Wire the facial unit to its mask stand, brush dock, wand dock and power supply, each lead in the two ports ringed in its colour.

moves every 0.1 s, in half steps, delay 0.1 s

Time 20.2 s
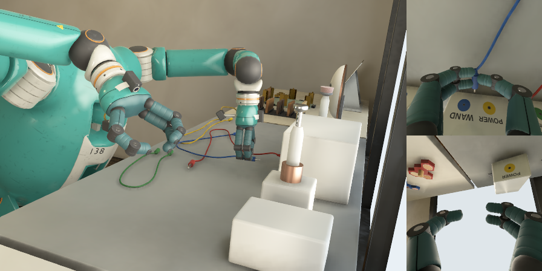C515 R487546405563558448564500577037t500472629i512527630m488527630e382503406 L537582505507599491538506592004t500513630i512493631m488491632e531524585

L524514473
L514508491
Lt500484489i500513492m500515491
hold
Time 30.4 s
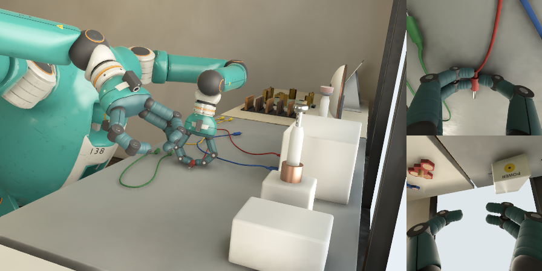C515 R487546405563558448564500577037t500472629i512527630m488527630e382503406 L499591523485598489597513481005t500514628i512493630m488490630e530532601

L539456558500488497500t500482489i500516491m500518490
L559458589499476496500i500515491e463456612
L568466605499468496500e445452628
L569474607501464496500e435458621
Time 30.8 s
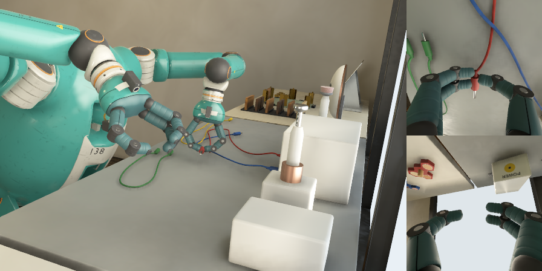C515 R487547405563558448564500577037t500472629i512527630m488527630e382503406 L509582537489598486599510494006t500514629i512493631m488490631e522524623

L572480607503462494500e428460605
L572488607503460494500e423464593
L573488605503460494500e423462579
L573490605503458494500
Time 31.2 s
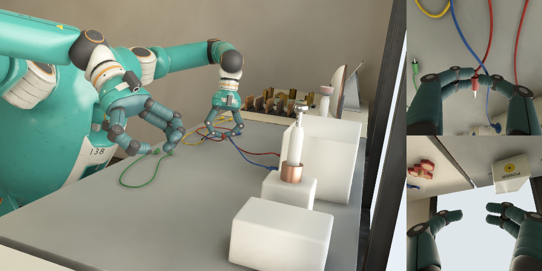C515 R487546405563557448564500577037t500472629i512527630m488527630e382503406 L524578560497599485597507522006t500514629i512493631m488490631e506515643

L575494604503458494500
L576496605503458494500
L577496604503458494500
L577498604504458493500
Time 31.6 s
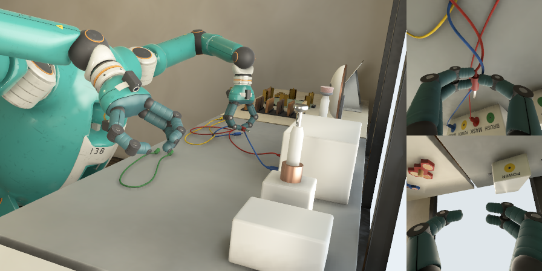C515 R487546405563558448564500577037t500472629i512527630m488527630e382503406 L540577583505599487586503552006t500514629i512493631m488490631e493510651

L579500600506460494500
L580502598504460496500
L583506598504460496500
L584508597507460496500
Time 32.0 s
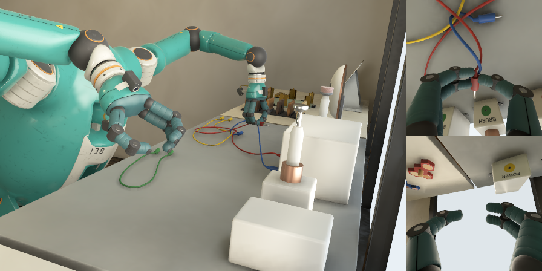C515 R487546405563558448564500577037t500472629i512527630m488527630e382503406 L558577605511599492566499575006t500514629i512493631m488490631e491509652

L589510590506464497500t500480487i500517489m500519488
L593514585506466497500
L591518570504472496500
L581522549503482497500t500478485i500519488m500521487e553534466
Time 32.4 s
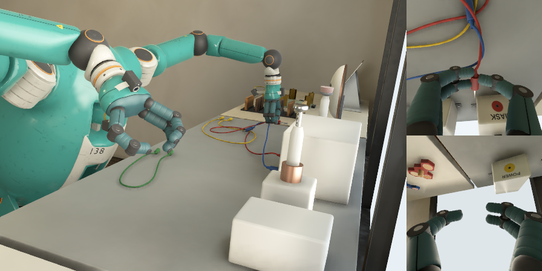C515 R487546405563558448564500577037t500472629i512527630m488527630e382503406 L577580624514599499544494590005t500514629i512493631m488490631e500516648

L561520523503492497500t500477482i500520486m500523485e542524468
L540512505t500476481i500521485m500524484
L518506498
hold
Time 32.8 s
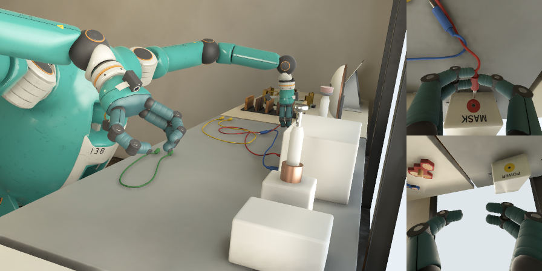C515 R487546405563558448564500577037t500472629i512527630m488527630e382503406 L589583629515599501538493592005t500514629i512493631m488490631e507520643

L501500499
hold
hold
L500500500
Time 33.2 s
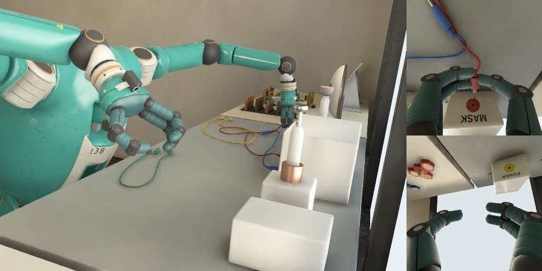C515 R487546405563558448564500577037t500472629i512527630m488527630e382503406 L589583629516599501538493592005t500514629i512493631m488490632e507520643

L506500497501502501500
L515500493501506504500
L524500487501508504500
L527500487
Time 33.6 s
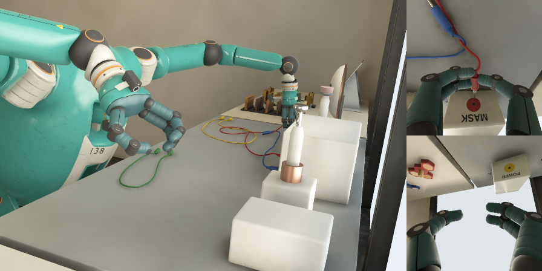C515 R487546405563558448564500577037t500472629i512527630m488527630e382503406 L591583628514599502541493591005t500514629i512493631m488490632e511522639

L527500490
L527500490
L520500491
hold
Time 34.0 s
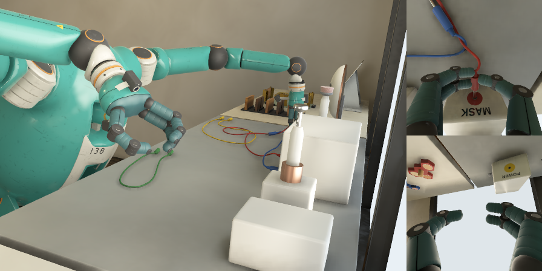C515 R487546405563558448564500577037t500472629i512527630m488527630e382503406 L597583625513599502542493590005t500514629i512493631m488490631e515524634

L501500499500500500500
L500500500
hold
hold
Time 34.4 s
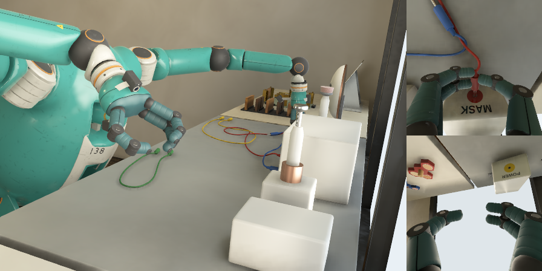C515 R487546405563558448564500577037t500472629i512527630m488527630e382503406 L598583625513599502542493590005t500514629i512493631m488490631e516524633

L510500496
L518500493
L523500488
L524502487
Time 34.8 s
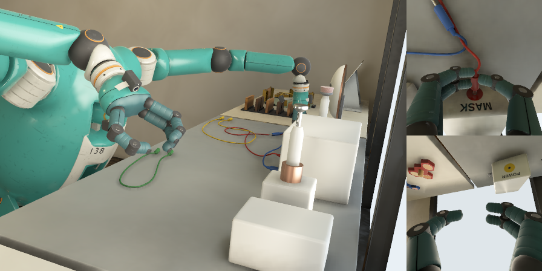C515 R487546405563557448564500577037t500472629i512527630m488527630e382503406 L600583624513599502542493590005t500514629i512493631m488490632e518525630

L527500487
L530500484
hold
hold
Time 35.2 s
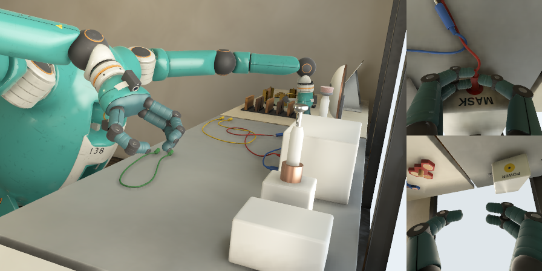C515 R487546405563557448564500577037t500472629i512527630m488527630e382503406 L603583623513599502542493590005t500514629i512493631m488490632e521527625

L513502493
hold
hold
L515502490
hold
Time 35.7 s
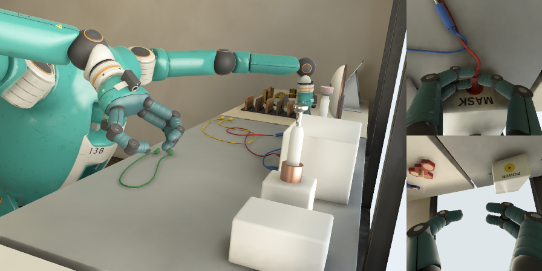C515 R486546405563557448564500577037t500472629i512527630m488527630e382503406 L603583623513599502542492590005t500513629i512493631m488490632e521527625

L508502494
L500502497
L497502497
hold
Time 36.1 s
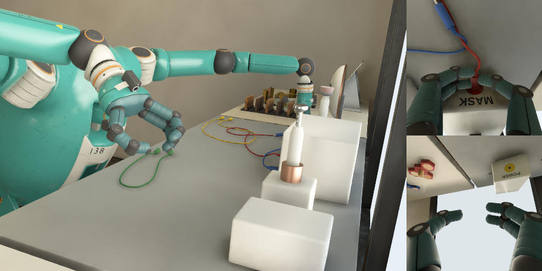C515 R487546405563557448564500577037t500472629i512527630m488527630e382503406 L603583623514599502542492590005t500514629i512493631m488490632e520526627

hold
L500502497t500475481i500521485
Lt500483487i500513490m500515489
Lt500499496i500495497m500498496
Lt500512501i500482500m500485499
Lt500515502i500480500m500483499
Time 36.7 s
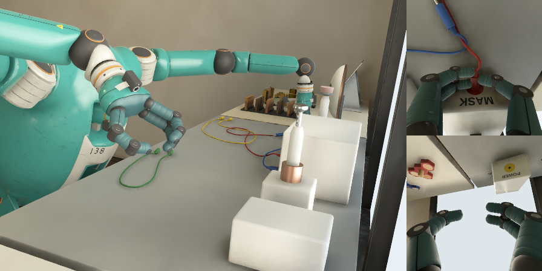C515 R487546405563558448564500577037t500472629i512527630m488527630e382503406 L603583623514599502542493590008t500515628i512491630m488489630e520526627

Lt500516503i500483501m500484500
Lt500507501i500492500m500493500
Lt500501500i500498500
Lt500498499
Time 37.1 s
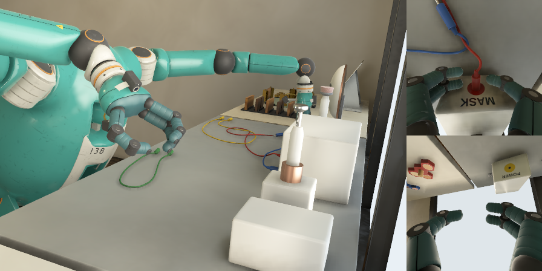C515 R487546405563558448564500577037t500472629i512527630m488527630e382503406 L603583623514599502542493590040t500530630i512473630m488473630e520526627

hold
hold
L499498501
L497494500
L490482502
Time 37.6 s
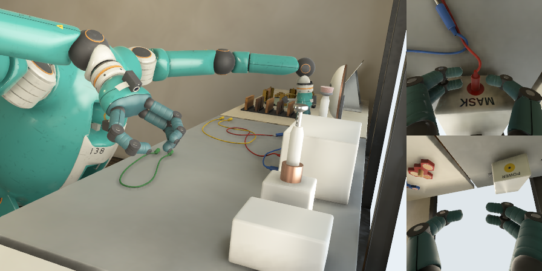C515 R487546405563558448564500577037t500472629i512527630m488527630e382503406 L603583623514599502542493590037t500528630i512473630m488473630e520526627

L477468500500496500500
L453458488497480500500
L435456475496460501500
L437470470493436501500e464466540
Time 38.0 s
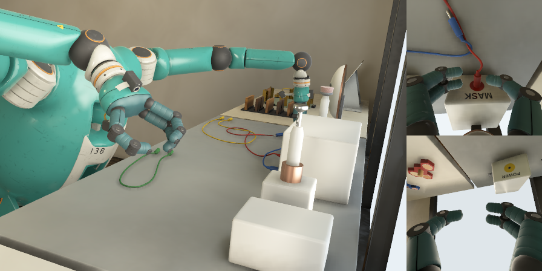C515 R487546405563557448564500577037t500472629i512527630m488527630e382503406 L595576621513599502533493594037t500528630i512473630m488473630e513520636

L452486467492416500500
L463498466490404499500
L469504469490402499500
L471508469491402497500
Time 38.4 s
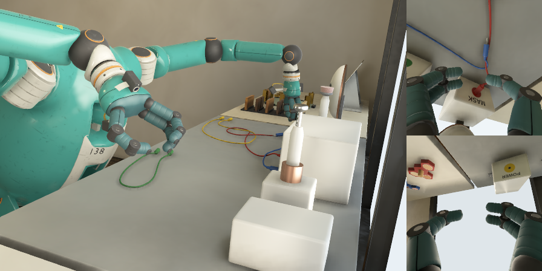C515 R487546405563558448564500577037t500472629i512527630m488527630e382503406 L585573614512599505471499596037t500528630i512473630m488473630e509517640

L477508469493404496500
L486510472494412494500
L491514475494424494500
L498514482496448496500
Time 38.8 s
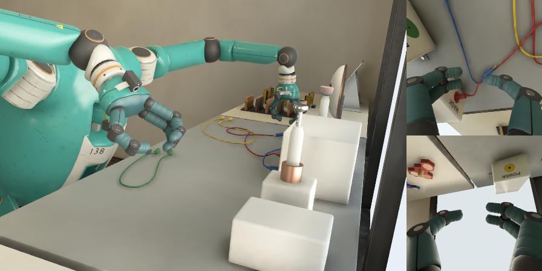C515 R487546405563557448564500577037t500472629i512527630m488527630e382503406 L581575608512599509418505556037t500528630i512473630m488473630e509518640

L504512487499470499500
L504506493500486500500e506496491
L503502497
hold
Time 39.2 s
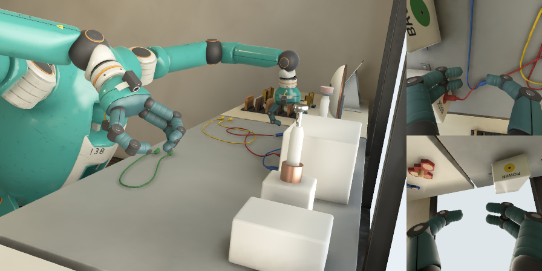C515 R487546405563558448564500577037t500472629i512527630m488527630e382503406 L581577606511599510408506538037t500528630i512473630m488473630e511518638

L500500500500500500500
hold
L500504500t500496500i500504500m500504500
L506518497501502501500i500505500
L513534496501504504500t500496500m500504500
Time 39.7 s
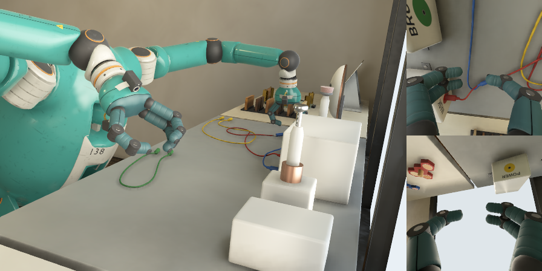C515 R487546405563557448564500577037t500472629i512527630m488527630e382503406 L581578606511599510408507538034t500526630i512475630m488475630e511518638

L515548493503504506500t500497500i500505501m500504501
L514552494501504504500i500505501m500504501
L510546496t500498500i500505500m500504500
L507534499501502501500t500497500i500506500m500505500
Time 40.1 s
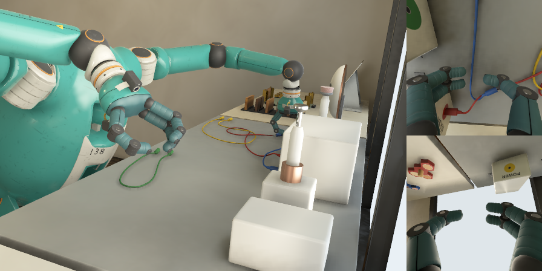C515 R487546405563558448564500577037t500472629i512527630m488527630e382503406 L584588604508599511409503541026t500523630i512481631m488479631e515523634

L503522500t500496500i500506500m500505500
L500512500t500496500i500505500m500505500
L499506501t500496500i500505500m500505500
Lt500496500i500505501m500505500
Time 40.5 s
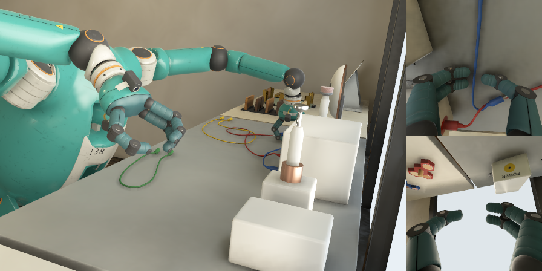C515 R487546405563557448564500577037t500472629i512527630m488527630e382503406 L585592604508599512409502542016t500519630i512487630m488485631e516524633

Lt500496500i500504501m500505500
Lt500496500i500504501m500505500
Lt500496500i500504501m500505500
Lt500496500i500504501m500505500
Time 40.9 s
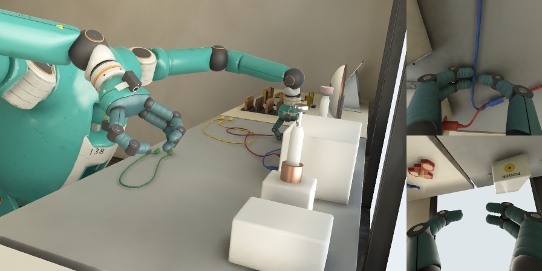C515 R487546405563558448564500577037t500472629i512527630m488527630e382503406 L585592604508599511409502542006t500514629i512492630m488490631e516524633

Lt500496500i500504501m500505500
Lt500496500i500504501m500505500
Lt500496500i500504501m500505500
Lt500495500i500504501m500506500
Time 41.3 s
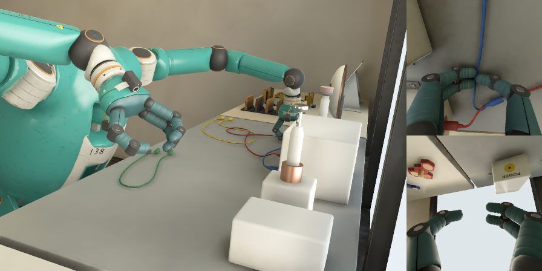C515 R487546405563558448564500577037t500472629i512527630m488527630e382503406 L585592604508599511409502542000t500510630i512495630m488495631e516524633

Lt500499499i500500501m500502499
Lt500495497i500503499m500505497
Lt500491494i500506496m500508494
L499504501t500489493i500508496m500509494
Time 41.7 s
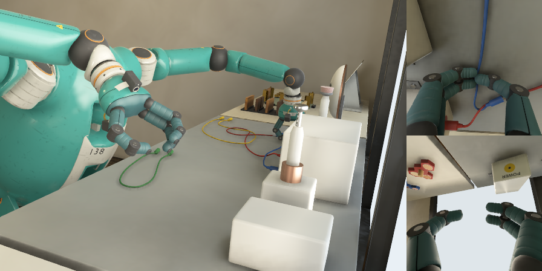C515 R487546405563558448564500577037t500472629i512527630m488527630e382503406 L585592604508599511409502542000t500509630i512497630m488497631e516524633

L499502501
L494500503
L490500504
L482496504
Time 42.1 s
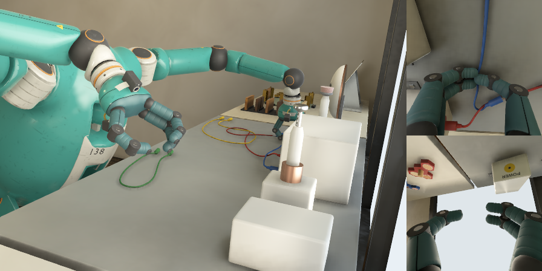C515 R487546405563558448564500577037t500472629i512527630m488527630e382503406 L584592605508599512409502542000t500509630i512498630m488497631e515524634

L473492505
L470488502
L473486496t500492495i500505497m500507495
L480488495t500495497i500503499m500505497
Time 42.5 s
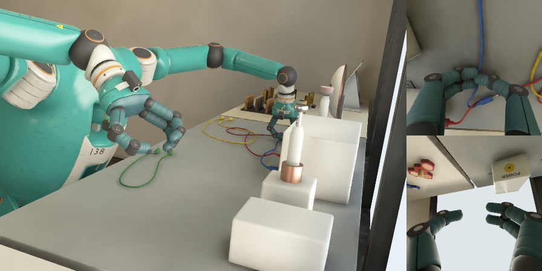C515 R487546405563557448564500577037t500472629i512527630m488527630e382503406 L578590605508599512409502542000t500509630i512498630m488497631e512521638

L489492494
L496496496
L499498499
hold
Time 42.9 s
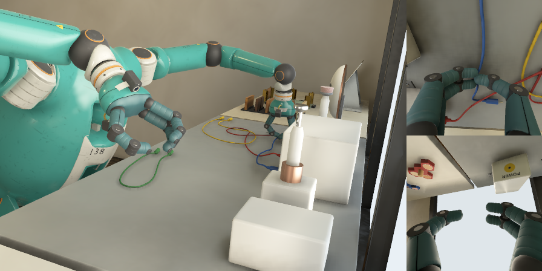C515 R487546405563557448564500577037t500472629i512527630m488527630e382503406 L576588604508599512409502542000t500509630i512498630m488497631e511521639

L500500500
hold
L497498492
L491494483
L483490466
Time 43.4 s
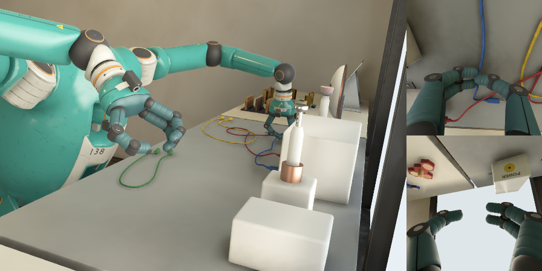C515 R487546405563558448564500577037t500472629i512527630m488527630e382503406 L576588602508599512409502542000t500509630i512498630m488497631e511521639

L471488449
L463488438
L460490435
L456494437e510496487
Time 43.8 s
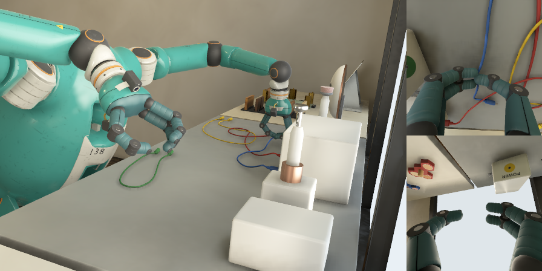C515 R487546405563558448564500577037t500472629i512527630m488527630e382503406 L568585590508599512409502542000t500509630i512498630m488497631e512520637

L454498435e511498486
L454504435e515500479
L453512437
L458514442
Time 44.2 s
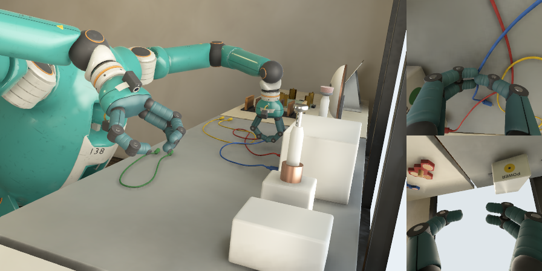C515 R487547405563558448564500577037t500472629i512527630m488527630e382503406 L558586576508599512409502542000t500509630i512498630m488497631e516521633

L464516451
L474518463
L486514478
L494508489
